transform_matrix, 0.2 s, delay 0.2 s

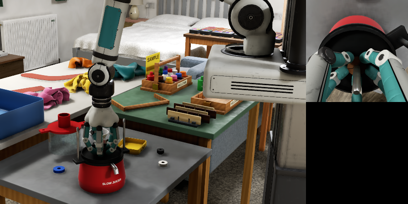R 486 6 121, 0 0 -100, -69 73 0, 29, tips 0 -22 147, 20 -6 148, 13 18 147, -14 19 147, -21 -7 148. Base. Camera 100 1291 712, 16 -94 -31, -98 -18 3
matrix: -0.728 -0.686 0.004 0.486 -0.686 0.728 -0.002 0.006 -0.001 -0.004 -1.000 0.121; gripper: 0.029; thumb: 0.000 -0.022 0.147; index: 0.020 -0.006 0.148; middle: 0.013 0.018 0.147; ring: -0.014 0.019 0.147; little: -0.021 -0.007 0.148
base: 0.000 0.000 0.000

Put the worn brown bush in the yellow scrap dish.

matrix: -0.728 -0.686 0.003 0.487 -0.686 0.728 -0.002 0.007 -0.001 -0.004 -1.000 0.127; gripper: 0.011; thumb: 0.000 -0.010 0.141; index: 0.003 -0.001 0.138; middle: 0.004 0.005 0.138; ring: -0.002 0.004 0.139; little: -0.004 -0.001 0.138
